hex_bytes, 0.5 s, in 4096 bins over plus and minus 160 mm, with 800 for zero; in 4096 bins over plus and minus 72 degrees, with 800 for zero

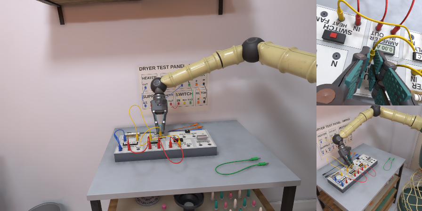R -15 412 910, -2 82 -57, -100 0 3, 10. Camera 499, -2 30 95, 100 6 0

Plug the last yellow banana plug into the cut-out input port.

7F77E5854800800801FFF
